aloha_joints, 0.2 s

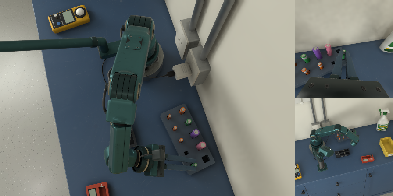R joints 24 57 76 68 75 49, 372 44 912, 31 84 -45, 94 -35 0, 9. Camera 373 -89 1701, -27 8 -96, 28 96 0
[0.419, 0.999, 1.321, 1.182, 1.305, 0.857, 0.11]

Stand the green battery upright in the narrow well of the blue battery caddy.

[0.419, 1.011, 1.317, 1.184, 1.302, 0.848, 0.00]
